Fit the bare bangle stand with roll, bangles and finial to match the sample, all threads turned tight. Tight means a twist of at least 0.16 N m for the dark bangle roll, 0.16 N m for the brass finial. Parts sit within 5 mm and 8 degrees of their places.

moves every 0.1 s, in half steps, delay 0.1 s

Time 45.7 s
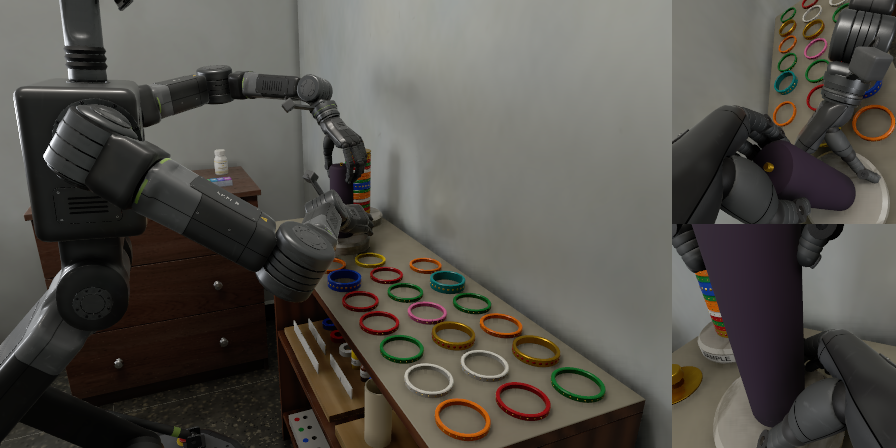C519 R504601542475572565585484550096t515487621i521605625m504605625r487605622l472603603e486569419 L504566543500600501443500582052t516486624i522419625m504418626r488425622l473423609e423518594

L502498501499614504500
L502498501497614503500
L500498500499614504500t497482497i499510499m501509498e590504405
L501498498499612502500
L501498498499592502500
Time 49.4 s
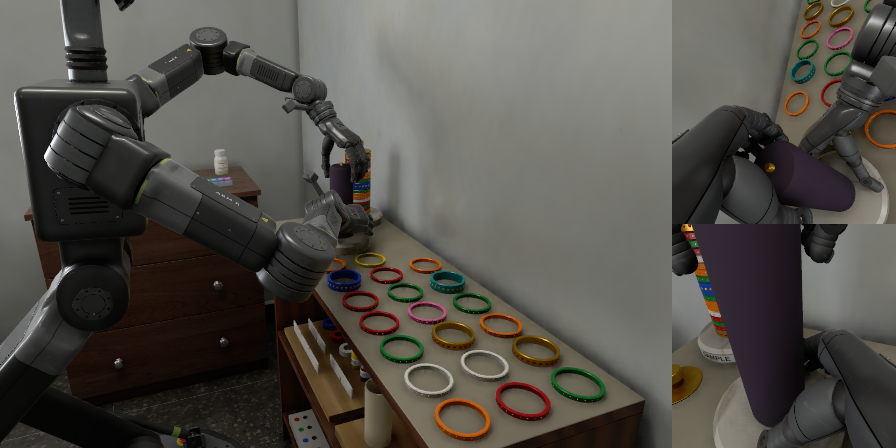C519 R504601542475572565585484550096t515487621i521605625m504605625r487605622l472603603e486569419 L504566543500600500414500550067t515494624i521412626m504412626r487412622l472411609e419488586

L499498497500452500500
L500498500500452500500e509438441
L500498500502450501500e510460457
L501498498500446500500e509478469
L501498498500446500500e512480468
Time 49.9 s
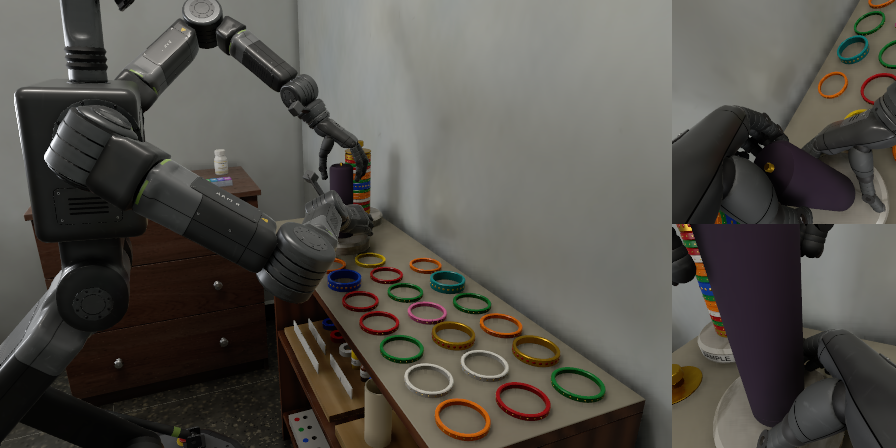C519 R504601542475572565585485550096t515487621i521605625m504605625r488605621l472603603e486569419 L504566543499600500401499511067t515494624i521412626m504412626r487412622l472411609e421475574

L501498498501444498500e515492478
Rr498495501 L501496498500430500500e522512491
L501498498500408500500e538536501
L503498499500392500500e556556499
L503498499500386500500e568560482
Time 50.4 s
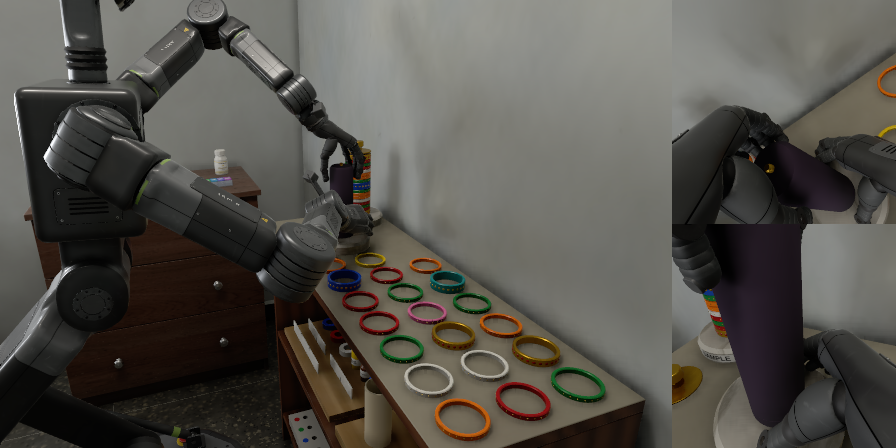C519 R504601542475572565585485550096t515487621i521605625m504605625r487605621l472603603e486569419 L505566543500600500416500446067t515494624i521412626m504412626r487412622l472411609e428479572

L500500500500384500500
L498500499502384501500e569544446
L499498497502386501500e569562453
Rr499495502 L498500499499386502500
L497500501499386502500
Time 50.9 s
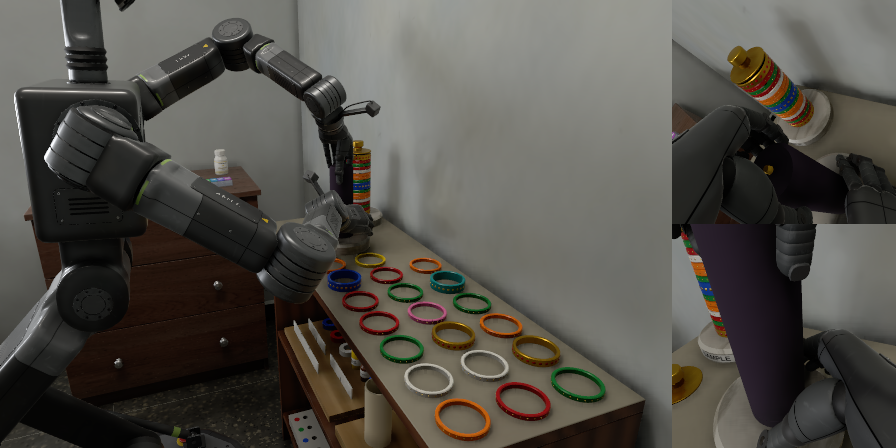C519 R505601542475571565585484550096t515487621i521605625m504605625r488605621l472603603e486569420 L505565543500600500498500400067t515494624i521412626m504412626r487412622l472411609e444492561

L497500501499386502500e545542442
L497500501499384502500
L497500501500386500500e535546451
Rr498495501 L497500501500412500500
L497498501500456500500
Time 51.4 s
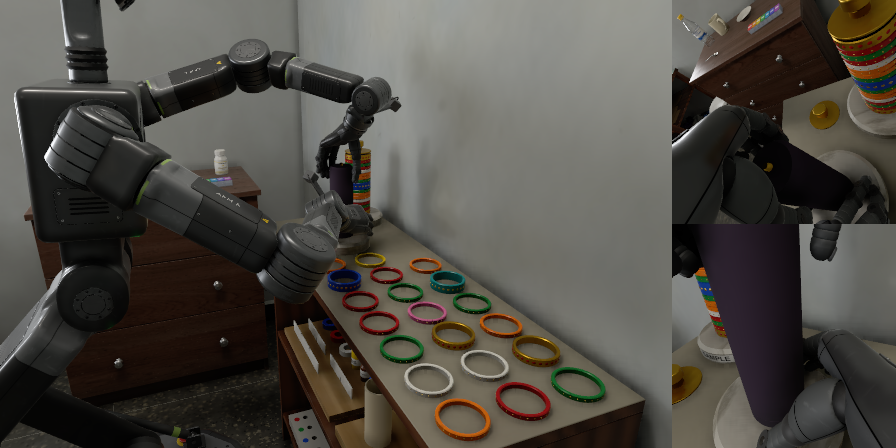C519 R505601541475571565586484549096t516487621i521605625m504605625r488605622l472603603e486569419 L505566543500600500579500439067t515494624i521412626m504412626r487412622l472411609e453503549

L497498503500488500500
hold
hold
L498498499t500496500i500503500m500503500r500503500l500501500
Lt500494500i500508500m500509500r500509500l500507500
Li500510500m500510500r500506500l500508500
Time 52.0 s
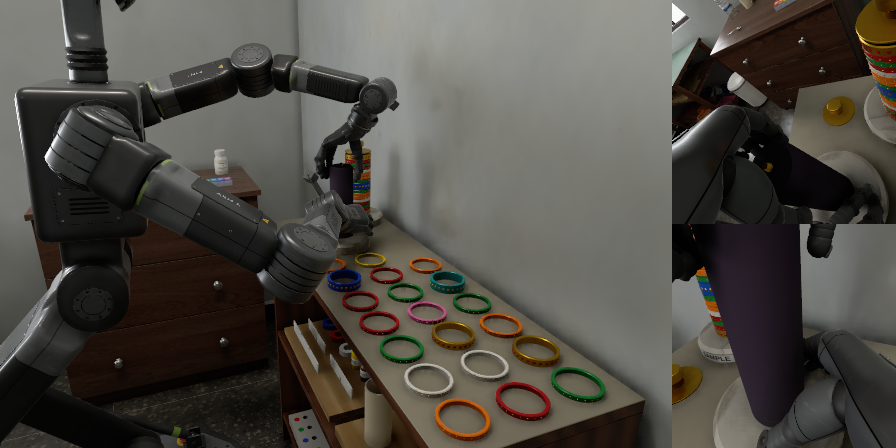C519 R504601541475571565585484550096t516487621i521605625m504605625r488605622l472603603e486569419 L505566544499600500583500444063t515492624i521414626m504414626r488414622l473413610e453504549

Lt500495500i500505500m500505500r500505500
Lt500496500i500498500m500499499r500503500l500501499
Lt500499500i500501500m500501499r500505500l500502499
Lt501486499i500509499m500506499
Lt502474495i500517497m500511498l500502500
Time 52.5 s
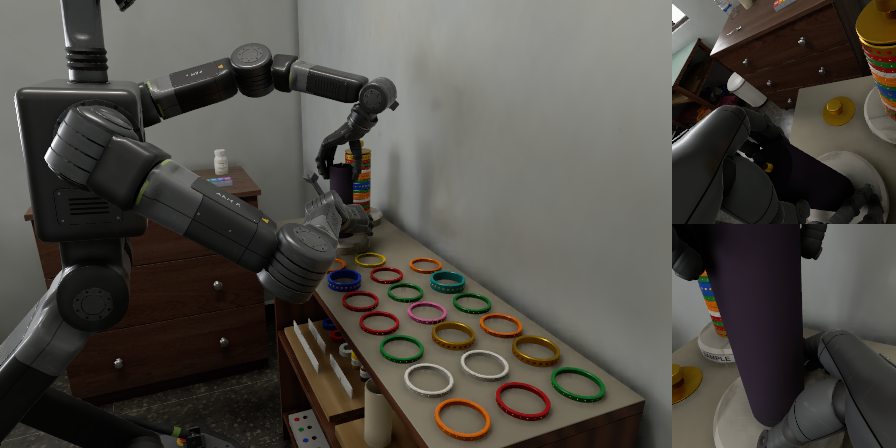C519 R505601541475571565585484550096t516487621i521605625m504605625r488605622l472603603e486569419 L505566544499600500582500443055t515487624i521417626m504417625r488423622l473422609e453504549

Lt502467492i499521496m500513497
Lt502470493i499519497m500512498
L498496499500510500500t501472494m500513498r500502500l500502500
L498496499500548500500t501475495i499516498m501512498
L499498497500588500500t501478496i499514498m501511498
L499498497500610500500t500482497i500512499m501508499e465446536
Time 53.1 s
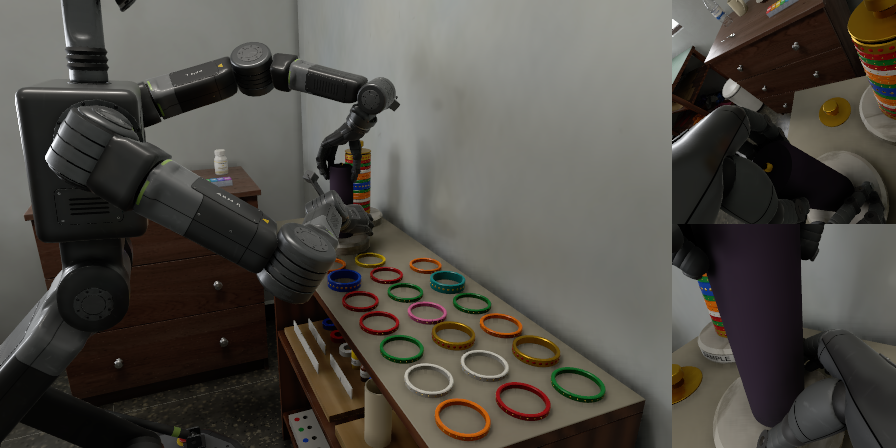C519 R505601541475571565585484550096t516487621i521605625m504605625r488605622l472603603e486569419 L505566544499600500569500428051t515485624i521419625m504419626r488425622l473424609e451500552

L499498497500614500500t500484498i500511499
L499498497500612500500t500486498
L499498497500612500500e454484573
L499498497498614499500i500510499
L496498499498614499500
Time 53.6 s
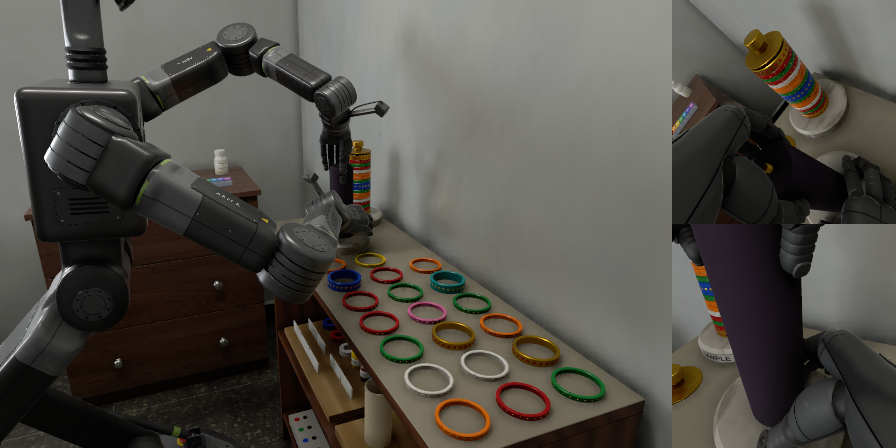C519 R504601541475571565585484550096t516487621i521605625m504605625r488605621l472603603e486569419 L505566543499600500479500402052t515487624i521420625m504419626r488426622l473424609e440492567

Rr498495502 L496498499500614500500t500484498
L496498499500614500500e430506581
L496498499498614499500
L496498499498612499500
Rr498495501 L496498500498602499500e443530558
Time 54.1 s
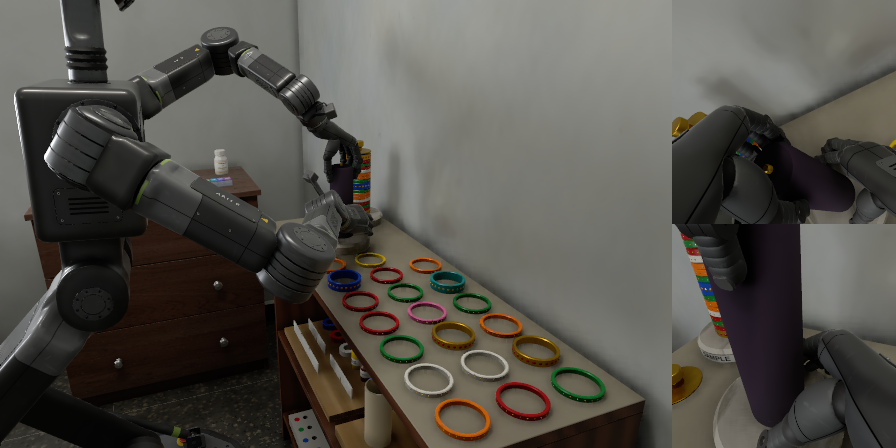C519 R504601541475572565585484549096t515487621i521605625m504605625r487605622l472603603e486569419 L505566543499600500407500463052t515487624i522420625m504420626r488426622l473424609e424495586

L496498500498592499500
L497498501498584499500
L497498501500580500500
L499498502500578500500e495566524
L499498502497580501500
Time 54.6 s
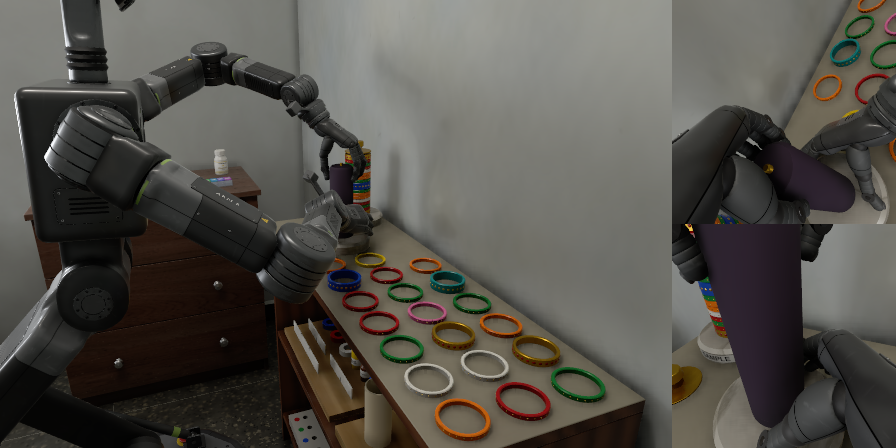C519 R505601542475572565585484549096t515487621i521605625m504605625r487605622l472603603e486569419 L504566543500600501408500538052t515487624i522420625m504420626r488426622l473424609e417505595

L499498504497584503500
L499498504499588502500
L499498504499596502500
Rr498495501 L499498504499606502500
L499498502499614504500
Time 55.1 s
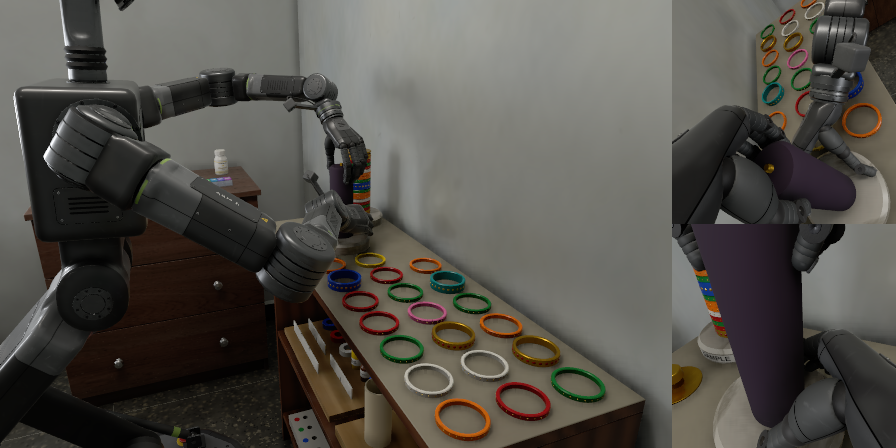C519 R504601541475572565585484550096t515487621i521605625m504605625r487605622l472603603e486569419 L504566543501600501459499591052t517487624i522419625m504419626r488426622l473424609e426519591

L501498503499614504500e589514420
L501498503499616504500
L501498503499614502500
L500498500499592502500t497484498i498513499
L500498500501568503500m501509498
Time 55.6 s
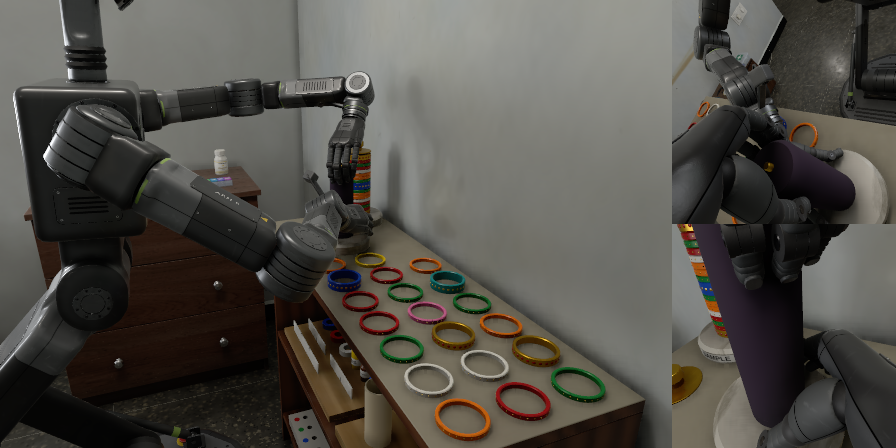C519 R504601542475572565585484550096t515487621i521605625m504605625r487605622l472603603e486569420 L504566544501600500552500585052t517486624i522418625m504418626r488426622l473424609e446521571

Rr499495501 L500498500501552503500e533484440
L499500497501550503500t498484497e528464440
L501498498501544503500e521456442
L501498498502526501500r500503499
hold
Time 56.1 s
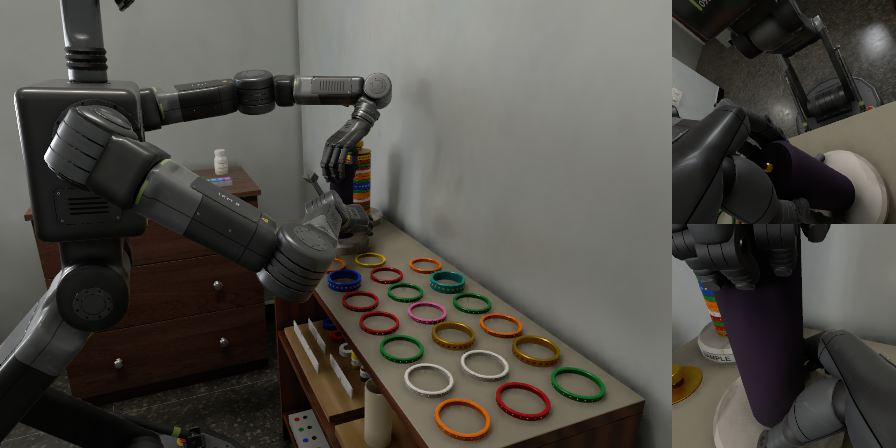C519 R504601542475572565585484550096t515487621i521605625m504605625r488605621l472603603e486569419 L504566544500600500583500555052t515486624i521419626m505419626r487426622l473424609e452515559

Lt499482497
Li500513498
Lt499484498i500512499r500501500
Lt499493500i500505500m500504500
Lt500501500i499500500m500499500r500499500
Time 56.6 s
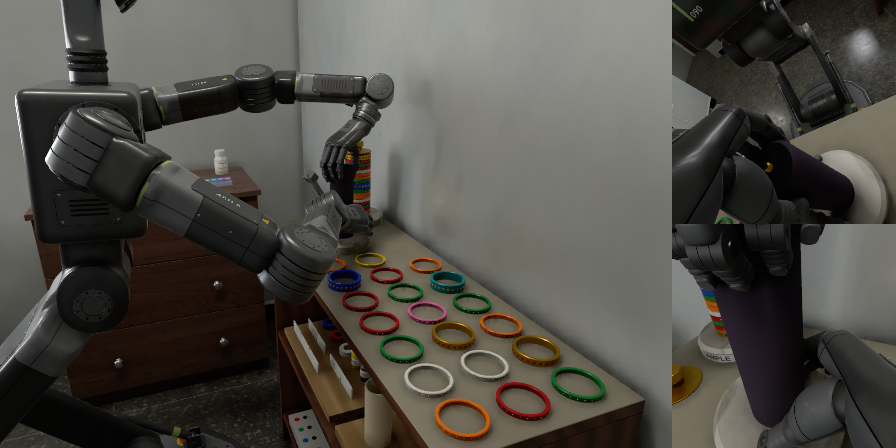C519 R504601541475571565585485550096t515487621i521605625m504605625r488606621l472603603e486569419 L504566544500600500584500554053t515486625i522418626m505418626r487427622l473424609e452515559

Li499499500r500499500l500499500
Lt500502500i499499500m500499500r500498500l500498500
Lt500502500i500498500m500498500r500498500l500497500
Rr498495502 Lt500504500i500497500m500497500r500496500l500495500
Lt500507500i500494500m500495500r500489500l500489500
Lt500505500i500496500m500497500r500489500l500490500
Li500499500m500499500
